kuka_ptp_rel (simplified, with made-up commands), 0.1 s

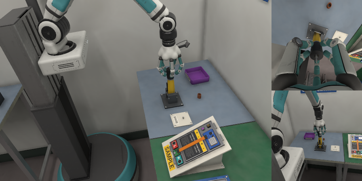R joints 14 35 105 0 40 114, 572 -125 188, 0 0 -100, -61 -79 0, 44, tips 0 -30 147, 29 -9 147, 17 24 147, -17 25 147, -28 -9 146. Torso joints 791. Camera 382 -1022 776, 1 80 -60, 98 -11 -14

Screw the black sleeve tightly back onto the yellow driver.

PTP_REL {A1 0.03, A2 -0.02, A3 0.09, A4 0.01, A5 -0.13, A6 -11.17}
GRIP(44.2)
